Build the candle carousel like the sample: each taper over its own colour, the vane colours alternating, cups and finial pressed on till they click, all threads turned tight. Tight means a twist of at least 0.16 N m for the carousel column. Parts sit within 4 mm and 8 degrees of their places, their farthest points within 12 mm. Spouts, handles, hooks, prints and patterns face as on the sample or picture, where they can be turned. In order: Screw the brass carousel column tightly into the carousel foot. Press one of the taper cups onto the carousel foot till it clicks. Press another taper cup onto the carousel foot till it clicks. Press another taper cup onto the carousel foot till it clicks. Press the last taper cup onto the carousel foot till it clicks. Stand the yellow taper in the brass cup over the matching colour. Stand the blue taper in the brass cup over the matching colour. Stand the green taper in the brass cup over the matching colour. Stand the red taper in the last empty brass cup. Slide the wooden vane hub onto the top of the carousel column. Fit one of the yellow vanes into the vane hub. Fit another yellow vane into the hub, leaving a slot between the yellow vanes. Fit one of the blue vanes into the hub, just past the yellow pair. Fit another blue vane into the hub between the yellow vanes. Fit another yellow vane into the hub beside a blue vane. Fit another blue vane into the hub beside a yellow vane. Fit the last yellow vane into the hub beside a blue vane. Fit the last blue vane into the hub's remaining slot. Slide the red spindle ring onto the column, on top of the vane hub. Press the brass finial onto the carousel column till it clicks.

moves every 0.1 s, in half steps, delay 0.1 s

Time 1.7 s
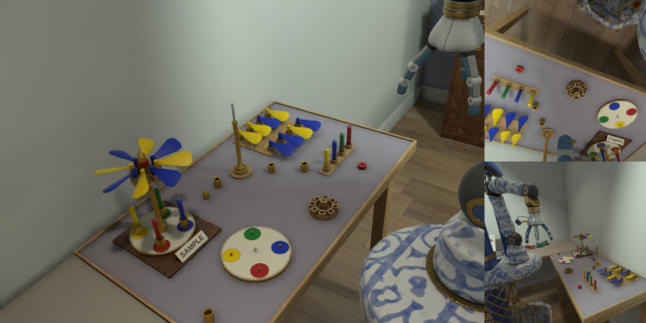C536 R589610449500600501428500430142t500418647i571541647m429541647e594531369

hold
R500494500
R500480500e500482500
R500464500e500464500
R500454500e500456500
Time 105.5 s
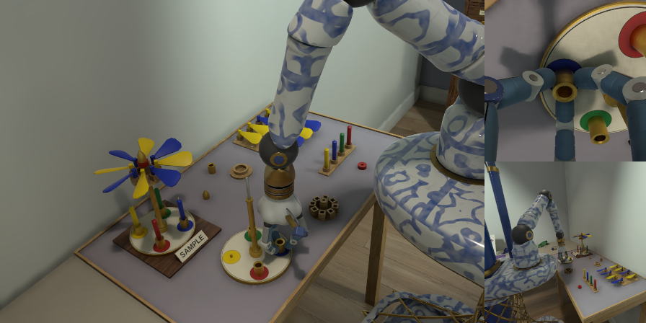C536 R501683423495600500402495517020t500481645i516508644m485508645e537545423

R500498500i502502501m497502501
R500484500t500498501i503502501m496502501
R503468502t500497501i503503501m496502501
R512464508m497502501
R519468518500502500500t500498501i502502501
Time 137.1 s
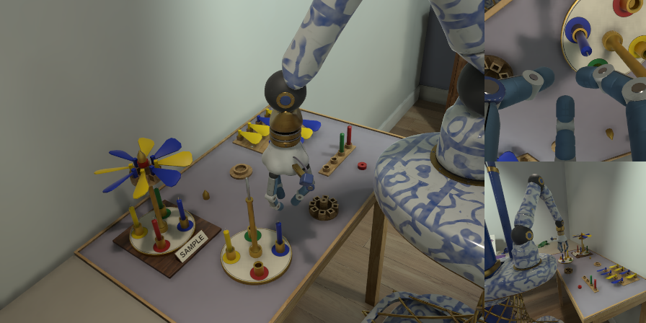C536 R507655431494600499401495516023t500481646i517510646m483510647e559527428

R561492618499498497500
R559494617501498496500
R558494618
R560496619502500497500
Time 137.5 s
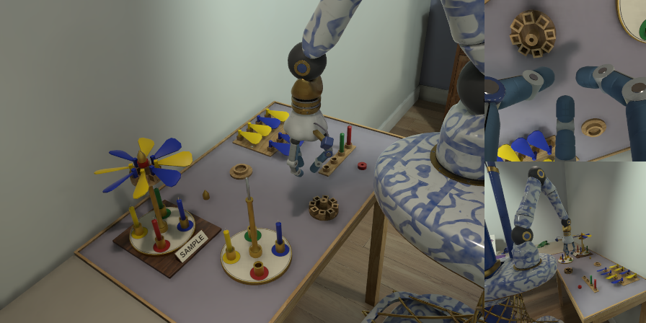C536 R520654456496600499401496515023t500480646i517510646m483510647e566523440

R560498619502500497500
R561502618501500496500
R562508616
R562516616502500497500
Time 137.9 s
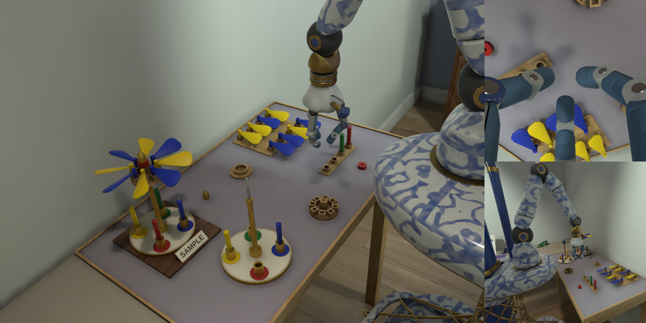C536 R534653481498600499401498515023t500480646i517510646m483510647e571524451

R561528606
R556536593502500497500
R540538566e488528550
R524534536e487522534
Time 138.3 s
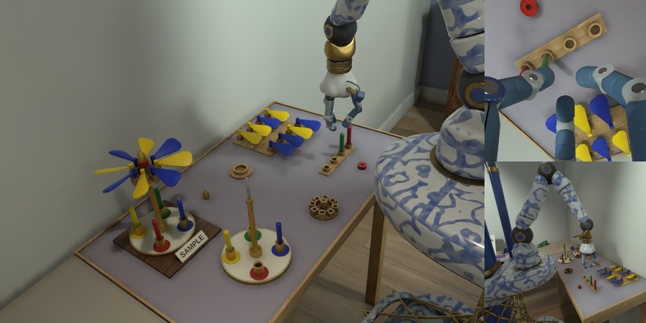C536 R547659504499600499401499515023t500480646i517510646m483510647e571528465

R510520514
hold
hold
hold
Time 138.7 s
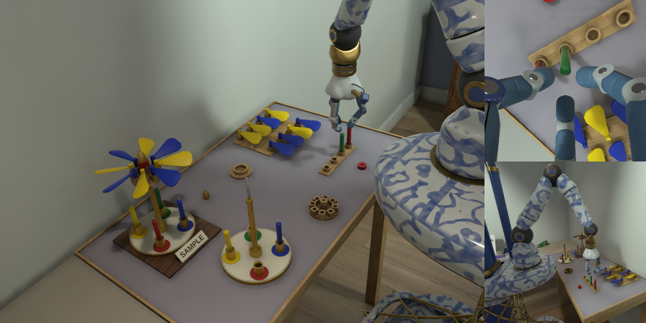C536 R551663509500600500401500515023t500480646i517510646m483510647e570531470

hold
R500526500
R500550500
R500552500
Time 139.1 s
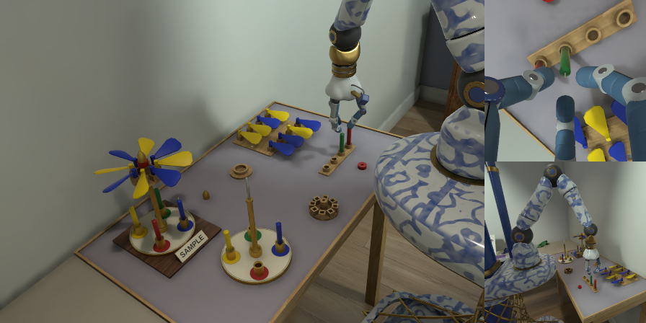C536 R551665509500600500401500515023t500480646i517510646m483510647e569533471

R502540501
R501522498
hold
R500500500
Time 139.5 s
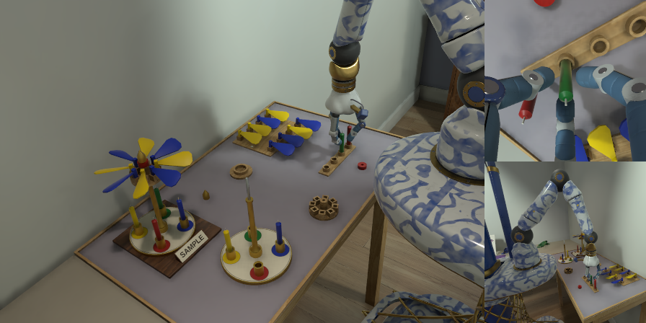C536 R551674509500600500401500515023t500480646i517510646m483510647e566538477

Rt500502500i498499500m502499500
Rt500505500i496498500m504497500
hold
Rt500505500i496498500m504497500
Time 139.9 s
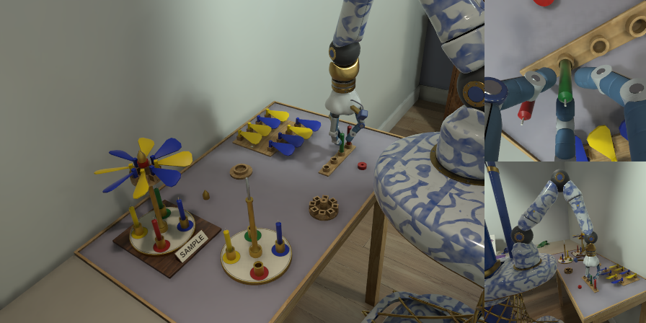C536 R551674509500600500401500515018t500483646i515509647m485509647e566538477

Rt500505500i496497500m505498500
Ri496497500m505498500
Rt500501500i498499499m502499499
Rt500505497i492496495m508495495
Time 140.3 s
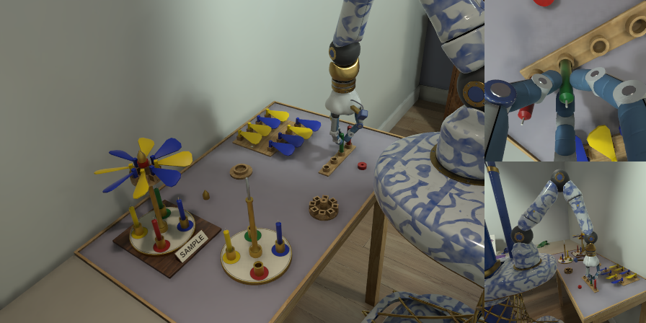C536 R551674509500600500401500515010t500488647i512507647m489507647e566538477

Rt500511494i486492491m514492491
Rt500513492i483491489m517490489
Rt500512493i484491490
Rm516491490
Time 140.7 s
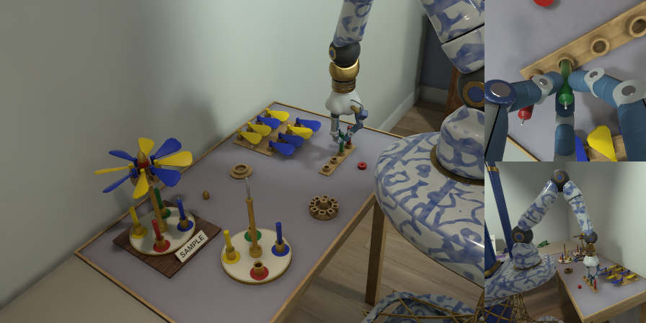C536 R551674509500600500401500515006t500489645i510506646m490505646e566538477

hold
hold
R500480500
R500462500
R498456496
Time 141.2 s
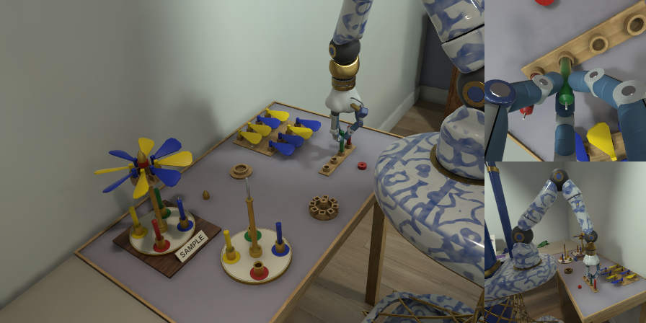C536 R551671509500600500401500515006t500489645i510506645m490506646e566537476

R491460489500498500500
R471464468
R450466445500494500500
R431470423498472499500
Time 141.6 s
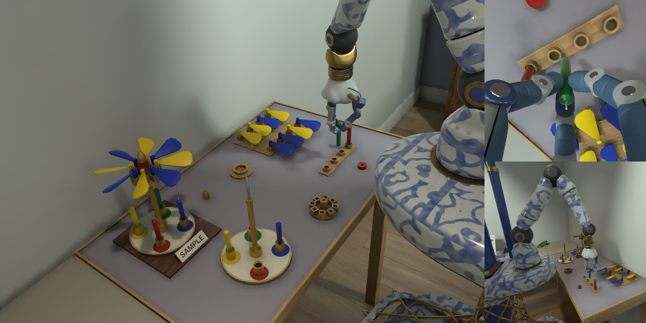C536 R546663504500600500401500514006t500489645i510506645m490506646e568531469

R420476411497450501500
R416484403497432501500
R417490401497424501500
R416492403496422502500
